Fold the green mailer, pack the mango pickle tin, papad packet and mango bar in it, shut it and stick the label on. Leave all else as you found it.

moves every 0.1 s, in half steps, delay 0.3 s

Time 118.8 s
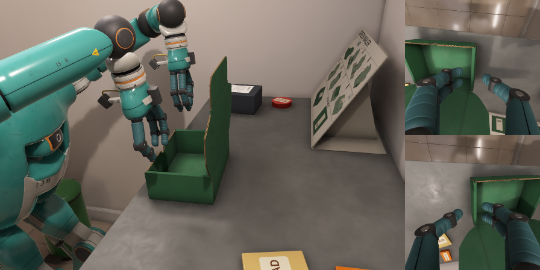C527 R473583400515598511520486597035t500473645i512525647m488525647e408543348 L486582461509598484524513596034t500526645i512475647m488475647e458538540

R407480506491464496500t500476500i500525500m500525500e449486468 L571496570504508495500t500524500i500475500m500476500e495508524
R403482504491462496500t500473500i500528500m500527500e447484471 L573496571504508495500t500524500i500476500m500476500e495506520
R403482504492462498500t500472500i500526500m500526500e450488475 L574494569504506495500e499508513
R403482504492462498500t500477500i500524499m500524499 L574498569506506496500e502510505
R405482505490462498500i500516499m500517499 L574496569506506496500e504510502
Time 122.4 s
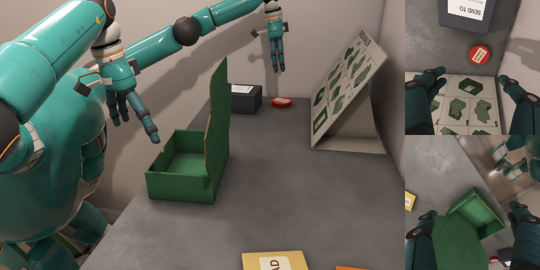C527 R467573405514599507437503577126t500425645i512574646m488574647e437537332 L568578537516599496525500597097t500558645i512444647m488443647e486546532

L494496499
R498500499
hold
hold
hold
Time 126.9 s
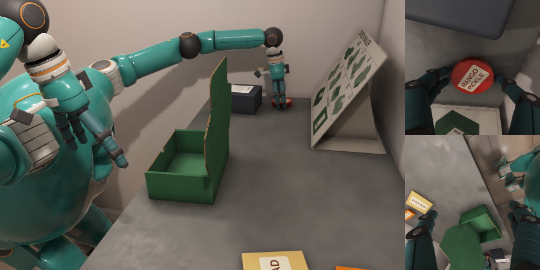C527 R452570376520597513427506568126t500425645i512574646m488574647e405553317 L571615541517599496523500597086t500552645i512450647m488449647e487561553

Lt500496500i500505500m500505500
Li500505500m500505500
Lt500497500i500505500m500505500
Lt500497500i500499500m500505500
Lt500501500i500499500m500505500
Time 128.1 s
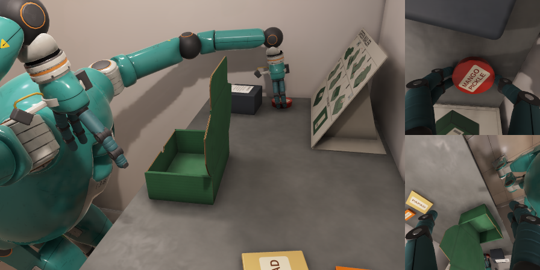C527 R452570376520597513427506568126t500425645i512574646m488574647e405553317 L571615540517599496523500597068t500545645i512460647m488460646e487561553

hold
L500482500
L500458500
L500426500
L497402497
L491392491
L480400482e488450488
L459428461
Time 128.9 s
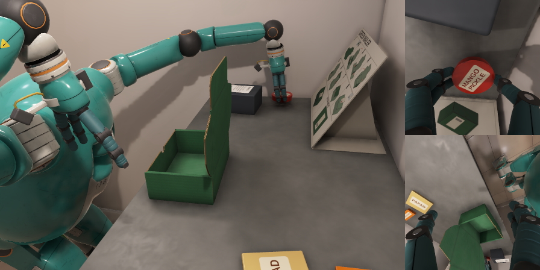C527 R452570376520597513427506568126t500425645i512574646m488574647e405553317 L571607541517599496523500597068t500545645i512460647m488460646e487558551

L437458445500498500500
L424482436
L420494430
L417498426e466490535
L417500426e471484524
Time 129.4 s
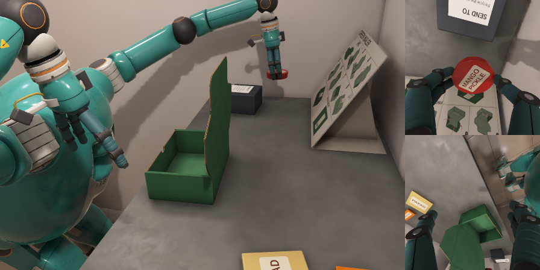C527 R452570376520597513427506568126t500425645i512574646m488574647e405553317 L562585533517598496523500597068t500545645i512460647m488460646e482547553

L417500426
L418500425
L418498425
L419498427
L417498426
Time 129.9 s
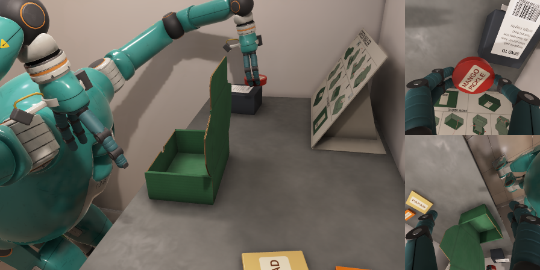C527 R452570376520597513427506568126t500425645i512574646m488574647e405553317 L539584513517598497522499598068t500545645i512460647m488460646e473544562

L417500426e502480486
L417500426498502499500
L418498425
L421498424
L424500421e520472452
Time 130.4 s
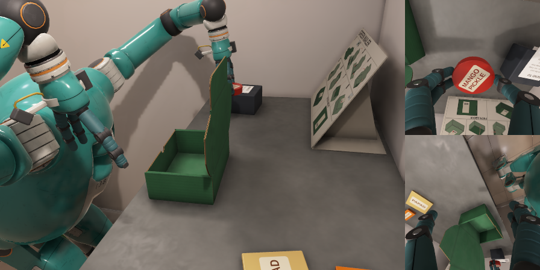C527 R452570376520597513427506568126t500425645i512574646m488574647e405553317 L516584494517598497522499598068t500545645i512460647m488460646e473541561

L431502415e522468438
L443504410499500502500e526468424
L458506401
L471508396
R500502500 L483512393
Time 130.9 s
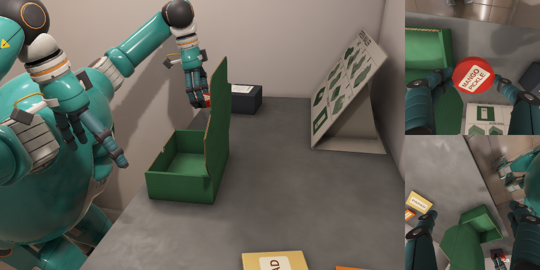C527 R452570376520597513427506568126t500425645i512574646m488574647e405553317 L495584472518598497523499597068t500545645i512460647m488460646e477533549

L495512392e518490394
L501514393e511494395
L501512397498500499500e507500400
Re503502499 L501508432
hold
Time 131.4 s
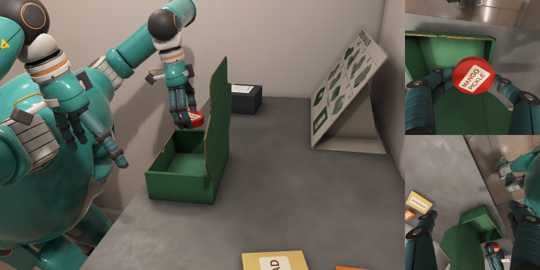C527 R452570376520597513427506568126t500425645i512574646m488574647e405553317 L488587444517599497523499597068t500545645i512460647m488460646e485529521

L502500501
hold
L500504500
L503528499
L504558500
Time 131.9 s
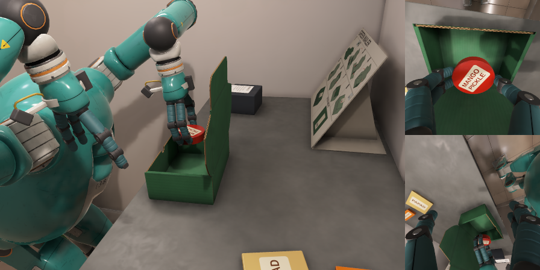C527 R452570376520597513427506568126t500425645i512574646m488574647e406553316 L488589430517598496522500597068t500545645i512460647m488460646e486529506

L507574499
L505576498e516530490
L503570497e513526491
L503562499e512526492
L503548499
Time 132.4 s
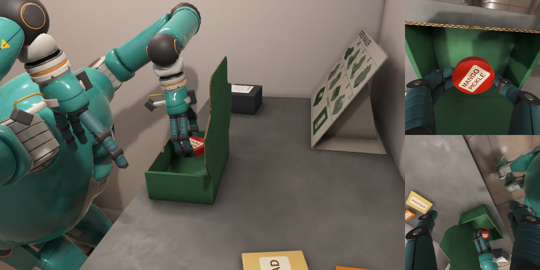C527 R452570376520597513427506568126t500425645i512574646m488574647e406553316 L489599429517599496522500597068t500545645i512460647m488460646e489534506

L500532500
L500516500
hold
L500500500
hold
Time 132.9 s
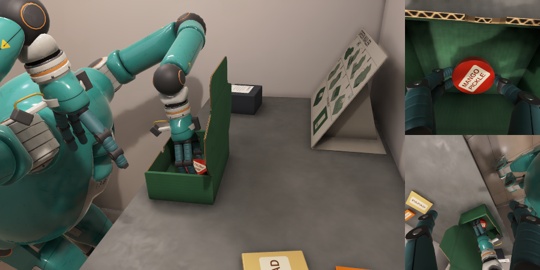C527 R452570376520597513427506568126t500425645i512574646m488574647e406553316 L490614429517599496522500597068t500545645i512460647m488460646e492540504

Lt500485499i500511499m500512499
Lt500494500i500504500m500504500
Lt500501500i500499500m500499500
Lt500502500i500498500m500498500
Lt500503500i500497500m500497500
Lt500504500i500496500m500496500
Lt500511500i500487500m500487500
Li500486500m500486500
Lt500507500
